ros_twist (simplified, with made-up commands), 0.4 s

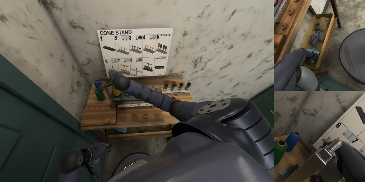R 583 -163 153, 31 -5 -95, 94 -13 31, 55, tips 15 11 124, 24 81 125, 6 82 126, -10 40 58, -22 39 53. L 267 97 -22, -13 25 -96, -34 90 28, 96, tips 15 12 123, 21 -106 124, 4 -106 125, -13 -107 122, -28 -104 102. Base. Head -33 52. Camera 113 -40 661, 52 -33 -79, -54 -84 0

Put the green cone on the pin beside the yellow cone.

right_twist: {linear: {x: -0.056, y: 0.025, z: 0.144}, angular: {x: 0.13, y: 0.22, z: 0.47}}
right_gripper: {position: 0.056}
right_thumb: {thumb_x: 0.000, thumb_y: 0.000, thumb_z: 0.000}
right_index: {index_x: 0.000, index_y: 0.000, index_z: 0.000}
right_middle: {middle_x: 0.000, middle_y: 0.000, middle_z: 0.000}
right_ring: {ring_x: 0.000, ring_y: 0.000, ring_z: 0.007}
right_little: {little_x: -0.001, little_y: 0.000, little_z: 0.006}
left_twist: {linear: {x: 0.000, y: 0.000, z: 0.000}, angular: {x: 0.00, y: 0.00, z: 0.00}}
left_gripper: {position: 0.096}
left_thumb: {thumb_x: 0.000, thumb_y: 0.000, thumb_z: 0.000}
left_index: {index_x: 0.000, index_y: 0.000, index_z: 0.000}
left_middle: {middle_x: 0.000, middle_y: 0.000, middle_z: 0.000}
left_ring: {ring_x: 0.000, ring_y: 0.000, ring_z: 0.000}
left_little: {little_x: 0.000, little_y: 0.000, little_z: 0.000}
cmd_vel: {linear: {x: 0.000, y: 0.000}, angular: {z: 0.000}}
head: {pan: 0.00, tilt: 0.00}
